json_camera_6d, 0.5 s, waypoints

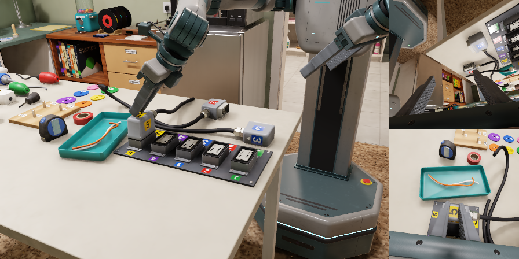R -146 -54 871, -52 62 59, 45 -40 80, 19. L 304 -151 821, -38 39 84, -81 28 -51, 90. Camera 436, -4 -90 -44
{"right": {"position": [-0.146, -0.054, 0.871], "rotation": [-0.731, -0.679, 0.070, 0.447, -0.398, 0.801], "gripper": 0.019}, "left": {"position": [0.304, -0.151, 0.821], "rotation": [0.437, 0.874, -0.211, -0.813, 0.284, -0.508], "gripper": 0.090}}

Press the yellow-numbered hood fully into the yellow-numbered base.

{"right": {"position": [-0.138, -0.026, 0.884], "rotation": [-0.760, -0.643, 0.091, 0.439, -0.406, 0.801], "gripper": 0.020}, "left": {"position": [0.301, -0.147, 0.819], "rotation": [0.439, 0.873, -0.211, -0.814, 0.287, -0.505], "gripper": 0.090}}
